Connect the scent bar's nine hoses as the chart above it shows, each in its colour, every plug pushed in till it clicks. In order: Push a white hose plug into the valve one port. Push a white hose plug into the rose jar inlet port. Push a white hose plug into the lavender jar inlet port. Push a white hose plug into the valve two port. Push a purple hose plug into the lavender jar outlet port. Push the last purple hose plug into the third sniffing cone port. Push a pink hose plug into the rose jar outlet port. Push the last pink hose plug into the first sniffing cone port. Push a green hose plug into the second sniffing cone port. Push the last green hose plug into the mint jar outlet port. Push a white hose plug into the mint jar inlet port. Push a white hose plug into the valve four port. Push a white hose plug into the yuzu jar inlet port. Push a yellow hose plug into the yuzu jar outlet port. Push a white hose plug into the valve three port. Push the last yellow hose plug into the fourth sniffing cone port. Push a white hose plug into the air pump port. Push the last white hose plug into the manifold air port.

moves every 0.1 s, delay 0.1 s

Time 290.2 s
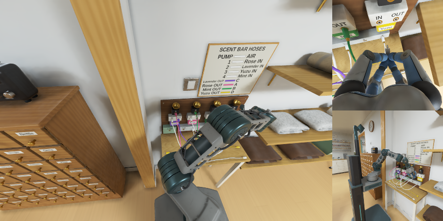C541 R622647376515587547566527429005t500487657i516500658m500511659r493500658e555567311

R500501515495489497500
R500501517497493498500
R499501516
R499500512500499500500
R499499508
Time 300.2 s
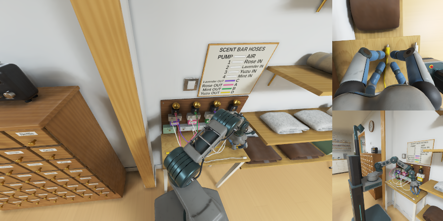C541 R641695370529596500433521429027t500477657i523500657m500523658r477500658e571593336

R502508500500502503500
R502505500
R501506500500500501500r499500500
R501505500500500501500
hold
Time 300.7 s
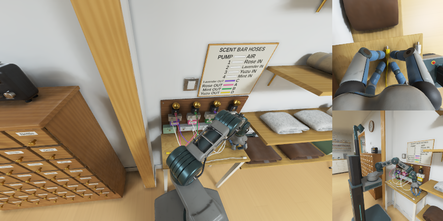C541 R642697371525597499429518432026t500477657i523500657m500522657r478500657e575596338

R500505500
Rr498500501
hold
Rt500505500i495500500m500497501r503500501
hold
Rt500505500i495500500m500497501r504500501
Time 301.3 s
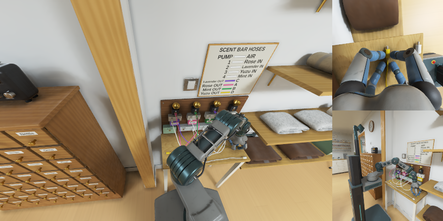C541 R642697371525597499429517432021t500480658i521500658m500520657r480500657e575596338

Rt500505500i495500500m500496501r504500501
Rt500505500i495500500m500496501r504500501
R501504499t500505500i495500500m500496501r504500501
Rt500500499i500500499m500496500r504500500
Rt500499499m500495500r505500500
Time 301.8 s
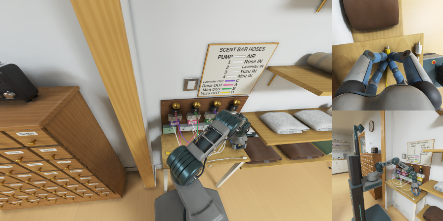C541 R642697371525597499429518432009t500485658i515500658m500514658r487500658e575596338

Rm500495500r506500500
Rm500494500
Rm500499499r507500499
Rt500505498i493500497m500490494r510500494
Rt500514493i479500489m500476485r524500485
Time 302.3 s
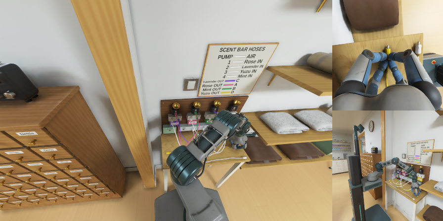C541 R642697371525597499429518432009t500484657i516500657m500513659r489500659e575596338

Rt500514492i479500488m500475484r525500483
Rt500514492i478500487m500475484
Rt500515491i477500486m500474483r526500482
Rt500516491i476500485m500473482r527500482
R500503499i475500485m500472482r528500481
R499501499500499499500t500517490i474500484m500471481r529500480
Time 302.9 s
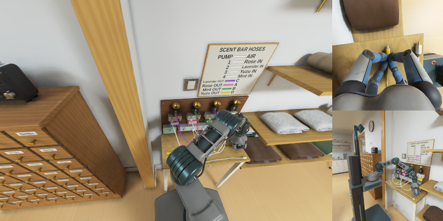C541 R642697371525597499429518432007t500485657i515500657m500511658r490500658e575596338

R499497498500499498500t500518490i473500483m500470480r530500479
R497493498500499496500t500519489i472500482m500469479r531500478
R496488499500498493500t500517490i474500484m500471481r529500480
R495486499500497492500t500516491i475500485m500472482r527500481
R495486499499496492500
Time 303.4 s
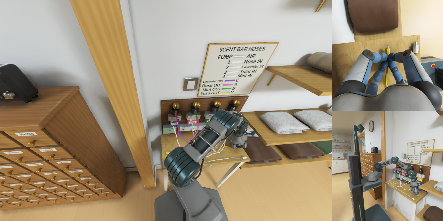C541 R641694370532595500432523430007t500485657i515500657m500511658r490500658e571593337

R496489498499496493500e483495495
R498492499500497495500
R498496499500499497500
R500498500
R500500500
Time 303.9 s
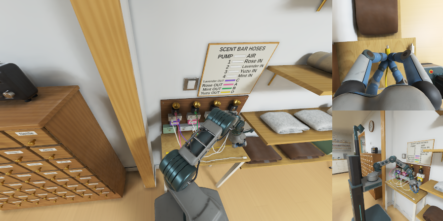C541 R639689369541591502438529427007t500485657i515500657m500511658r490500658e564590334

hold
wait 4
R499497500500498499500t500520488i470500479m500467476r533500476
R498493500500496497500t500521487i469500478m500466475r534500475
R496487499501493494500m500465475r534500474
R494482499501491492500
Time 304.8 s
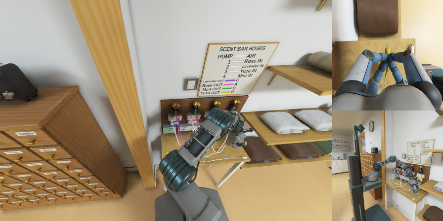C541 R639688370543590503441530425007t500486657i515500657m500512658r490500658e562589334

R493476499501488491500
R493473499502486490500
R494472498503485489500t500523486i467500476m500464472r536500472
R494473499503485490500
R495474500502484493500t500525483i463500471m500460467r539500467
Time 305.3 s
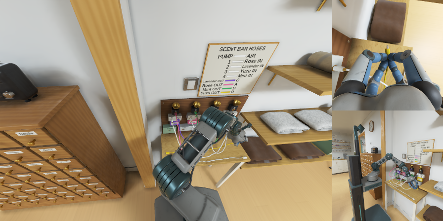C541 R636675369556581517465542416007t500486657i515500657m500511658r490500658e553580324

R496475501502483495500t500528481i460500467m500457463r542500463
R497476503501482498500t500529479i458500464m500456460r543500460
R498477504500481500500
R499478504500481501500m500456461
R499478504500480501500
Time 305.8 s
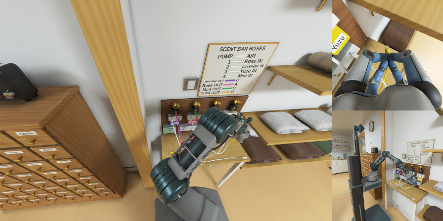C541 R634662371553576537496545411006t500486656i515500657m500511658r491500658e550572314

R499477505499480501500e508498488
R501478506499480502500
R501481506499481503500
R502484505499481503500
R502489505498481504500
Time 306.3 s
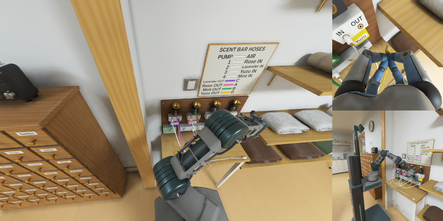C541 R633651374536578551527544414006t500486656i515500657m500511658r491500657e554570308

R503494504498481505500
R504499504497482506500
R503501504496482506500
R503501504495482506500
R504501504495482506500
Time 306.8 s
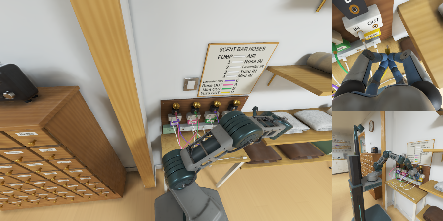C541 R633647377511583555551543425006t500486656i515500657m500511658r492500657e567574311

R505502505495482506500
R504502506495483505500
R503501509495486504500
R502501513496489503500
R501501515498493502500t500527482i460500468m500458465r540500465
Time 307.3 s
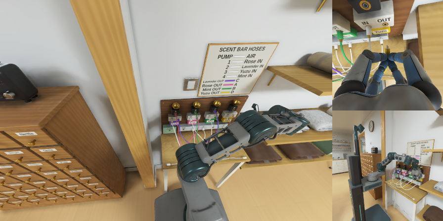C541 R634648380489588547568541439006t500486656i515500657m500511658r492500657e586578318

R500501516499496502500t500522486i467500476m500464473r534500473
R499500513500498501500t500521488i468500478m500466475r532500476
R499500509t500521487r532500475
hold
hold
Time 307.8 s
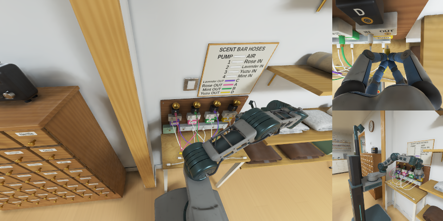C542 R634648386483588543572541444006t500486656i515500657m500511658r492500657e592580322

R501500500
hold
hold
R500499502498500500500
R500497504496501499500
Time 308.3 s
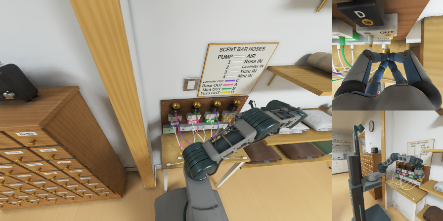C541 R634648387483588544572542444006t500486656i515500657m500511658r492500657e592580323

R500496508493501499500
R498495511490501499500
R500495513489501499500
R500496512491501499500
R500497509
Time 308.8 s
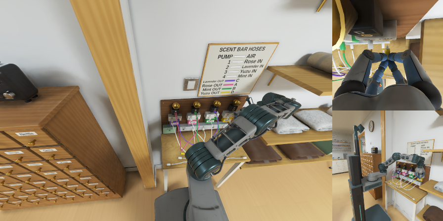C542 R634646391485594531571532438006t500486656i515500657m500511658r492500657e594579328

R499499507498500500500
R499499506500500500500
R499500505502500500500e500504501
R499499504503500500500t500522486i466500475m500464472r534500473
Rt500525483i463500471m500460468r538500468
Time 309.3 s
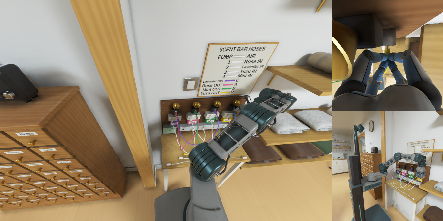C541 R634645394485595528571530436006t500486656i515500657m500511658r492500657e595580331

R500499503502500500500t500528481i459500467m500457463r541500464
Rt500529480i458500464m500456461r542500461
hold
hold
R499498504
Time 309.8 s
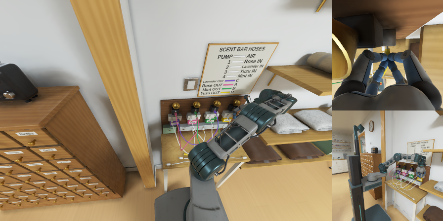C541 R634646395485594529571531436006t500486656i515500657m500511658r492500657e596580331

R499498506
R499498508
R498498510
R497498512
R496498514
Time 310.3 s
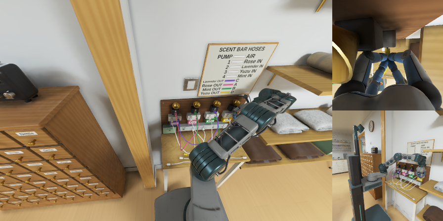C541 R633645396485595528571530436006t500486656i515500657m500511658r492500657e596580332

R496499515
R495499514
R495499514
R495499514
hold
hold
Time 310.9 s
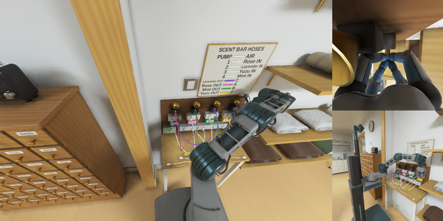C541 R633645397485594530571532437006t500486656i515500657m500511658r492500657e596580333

R496499510
R498499506
R499499502
R500499498
R501499498
hold
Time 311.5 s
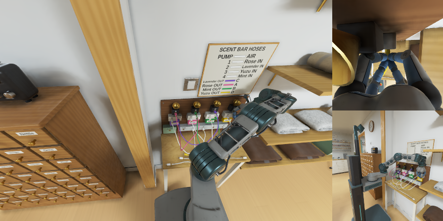C542 R634645396485594530571532437006t500486657i515500657m500511658r492500657e596580331

R501499498
hold
hold
Rt500526482i461500469m500460466r538500466
Rt500513491i477500484m500478483r520500483
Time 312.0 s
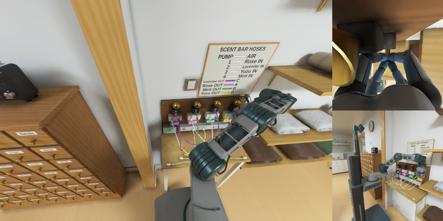C542 R634645396485594530571531437006t500486657i515500657m500511658r492500657e596580331

Rt500497499i499500497m500502497r495500497
Rt500491501i508500500m500511500r486500500
Rt500491501i510500501m500512500r484500501
R499499500i509500502m500510501r488500502
Rt500498501i503500501m500504501r496500501
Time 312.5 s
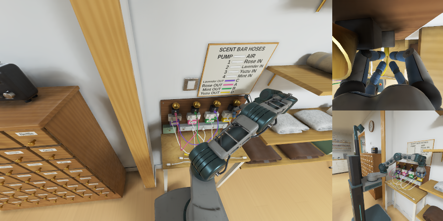C541 R634645395485594530571531437024t500477657i522500657m500521657r479500657e596580331

hold
R499500500
R499499499
R500496495
R503492489
R504489481500500499500
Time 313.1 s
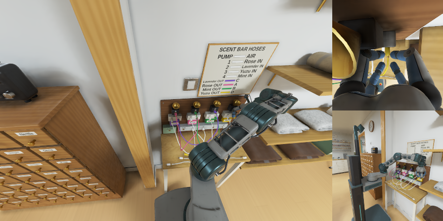C542 R634644395485594530571531437027t500477658i523500657m500523658r477500657e595579330

R504487474e496492486
R501485467500498498500e492491483
R500483460500496497500e486489479
R496481454501493496500e483487476
R492480451502491495500e479484474
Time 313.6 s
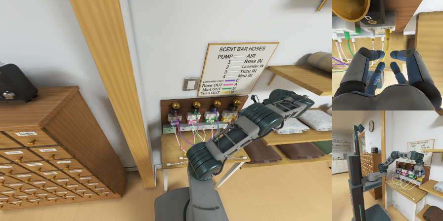C542 R635637380488594531574529439027t500477658i523500657m500523658r477500657e591574322

R488483451502489495500e473482474
R483486452501487496500e473480476
R477493454501485497500e472482478
R472502458500483498500e471487482
R465510462499481499500
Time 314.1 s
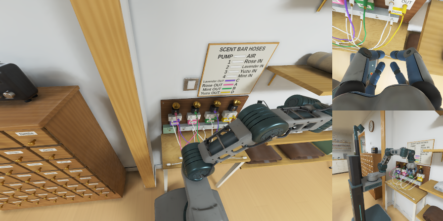C541 R628629354490594532587524457027t500477658i523500657m500523658r477500657e577565309

R461515465499480500500
R460517467498480500500
R459518467498480500500
R457519468498480500500
R457519469499480500500e462496479
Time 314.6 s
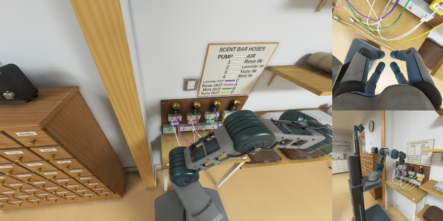C542 R609636335481595526597522489027t500477658i523500657m500523658r477500657e561564299

R457520474499481500500e460486486
R457522480499483500500e461482494
R456526486499484500500e466485497
R455529492499486500500e473490498
R455531497499487501500e479493500
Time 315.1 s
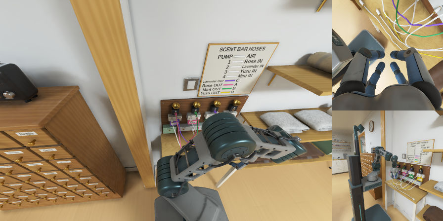C542 R586648323474594520595522521027t500477658i523500657m500523658r477500657e542559292

R455532499499487501500e484494504
R455533500500488501500e488495507
R454533500500488502500e492496508
R454532500500488502500e496498508
R455531501500488501500e497501505
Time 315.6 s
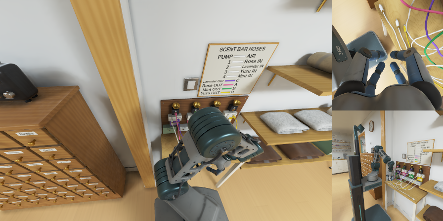C541 R561666321468594513587524542027t500477658i523500657m500523658r477500657e534556294

R456531504500488500500
R458530508499489499500
R461529515499490497500e497510513
R465528522499490494500e492511518
R470525526500491493500
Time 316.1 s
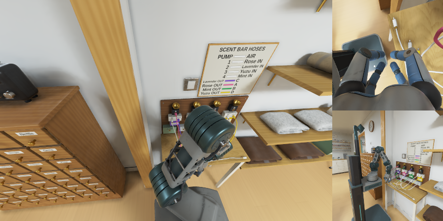C542 R538682325467594505577524559027t500477658i523500657m500523658r477500657e533558299

R478521527500493494500
R490516525500495495500
R502510523501497497500
R512505521501498498500
R519502520
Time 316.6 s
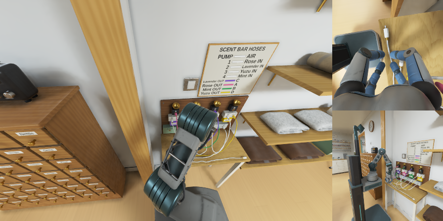C541 R530693337476597500571518568027t500477658i523500657m500523658r477500657e530564311

R519501518
R518501515
R514501512
R509501508
R505501505
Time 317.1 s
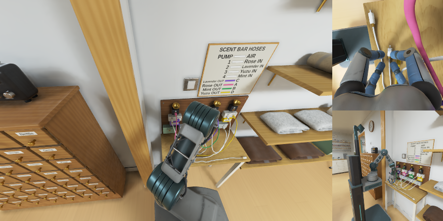C541 R539694346476597501570517569027t500477658i523500657m500523658r477500657e535567317

hold
hold
hold
hold
R499501500500501500500
R498502500500502500500
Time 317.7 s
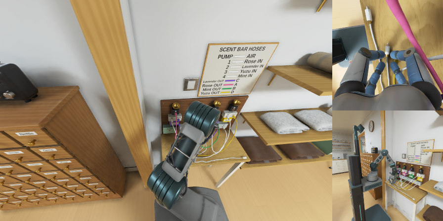C541 R540694347476597501570516569027t500477658i523500657m500523658r477500657e536568318

R497505500500502499500
R496507500500502498500
R496508499500501498500
R498507500500501497500
R499505500
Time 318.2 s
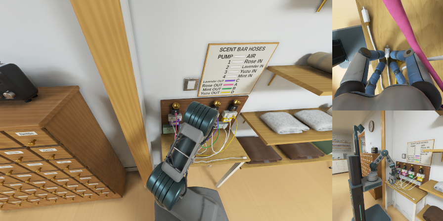C541 R538697347479598502573515567027t500477658i523500657m500523657r477500657e535569319

R499504500
hold
R499503500499500500500r499500501
Rm500502501
hold
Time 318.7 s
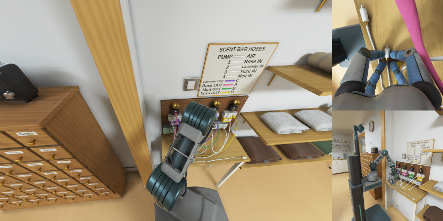C541 R538697348481598501574513566026t500477658i523500657m500522657r478500657e534569319

hold
Rt500506500i495500500m500497501r503500501
hold
Rt500506499i495500500m500496500r504500500
Rt500506499i495500500m500496500r504500500
Rt500501500i498500500m500496501r504500501
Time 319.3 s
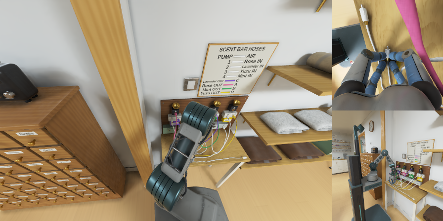C541 R538697348481598501574513566016t500483658i518500658m500518657r482500657e534569319

Ri501500500m500497501r503500501
Rm500496501r504500501
Rm500495500r505500500
Rm500495500r505500500
Rm500494500r506500500
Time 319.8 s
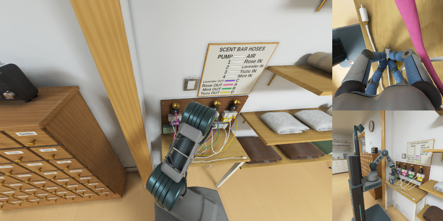C541 R538697348481598501574513566011t500483658i519500658m500513658r487500658e534569319

Rm500493499r507500499
Ri499500500m500498499r508500499
Rt500505498i493500497m500490495r510500495
Rt500514493i479500489m500476486r523500485
Rt500510495i485500492m500480489r519500488
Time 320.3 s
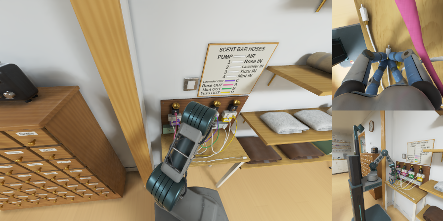C541 R539697348482598501574513566007t500486657i516500657m500512659r489500659e534569319

R498504500t500507497i489500495m500483491r516500491
R498503500t500508496i488500494m500482490r517500490
R499502500i487500493m500481489r518500489
R499500499500499502500t500509495i486500492m500480488r520500488
R500497498500500503500t500510495i484500492m500479488
R503493495501500504500i483500491m500478487r522500487
